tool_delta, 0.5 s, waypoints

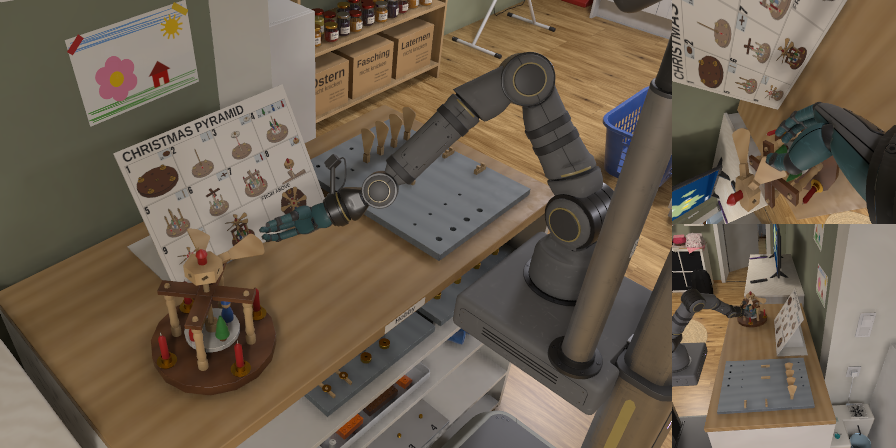R -113 782 950, -89 -8 -45, -29 86 42, 26, tips 12 20 104, 20 59 105, 5 59 105. Base. Camera 971, 1 63 78, 100 -1 0

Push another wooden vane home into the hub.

R576545387455484498495t501502500i500499500m500498500 B500500500
